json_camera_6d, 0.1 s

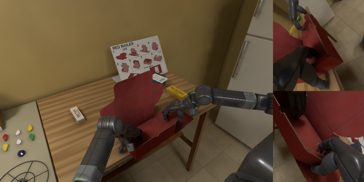R 187 155 868, -3 81 59, -91 -27 32, 45, tips 16 16 124, 21 76 125, 4 76 125, -13 77 122, -28 78 109. L -30 246 765, -12 77 63, -76 33 -55, 96, tips 15 8 124, 21 -106 124, 4 -106 124, -13 -102 121, -28 -101 104. Base. Camera 1496, -2 -82 -57
{"right": {"position": [0.187, 0.155, 0.868], "rotation": [-0.416, 0.528, -0.740, -0.909, -0.269, 0.319], "gripper": 0.045, "thumb": [0.016, 0.016, 0.124], "index": [0.021, 0.076, 0.125], "middle": [0.004, 0.076, 0.125], "ring": [-0.013, 0.077, 0.122], "little": [-0.028, 0.078, 0.109]}, "left": {"position": [-0.030, 0.246, 0.765], "rotation": [0.635, 0.550, -0.543, -0.763, 0.333, -0.555], "gripper": 0.096, "thumb": [0.015, 0.008, 0.124], "index": [0.021, -0.106, 0.124], "middle": [0.004, -0.106, 0.124], "ring": [-0.013, -0.102, 0.121], "little": [-0.028, -0.101, 0.104]}, "base": [0.000, 0.000, 0.000]}

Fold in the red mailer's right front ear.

{"right": {"position": [0.163, 0.154, 0.872], "rotation": [-0.376, 0.529, -0.761, -0.926, -0.242, 0.290], "gripper": 0.042, "thumb": [0.015, 0.019, 0.124], "index": [0.021, 0.076, 0.125], "middle": [0.004, 0.076, 0.125], "ring": [-0.013, 0.077, 0.121], "little": [-0.028, 0.079, 0.109]}, "left": {"position": [-0.030, 0.259, 0.770], "rotation": [0.633, 0.541, -0.555, -0.759, 0.290, -0.583], "gripper": 0.096, "thumb": [0.015, 0.011, 0.123], "index": [0.021, -0.107, 0.124], "middle": [0.004, -0.106, 0.125], "ring": [-0.013, -0.103, 0.122], "little": [-0.028, -0.101, 0.104]}, "base": [0.000, 0.000, 0.000]}
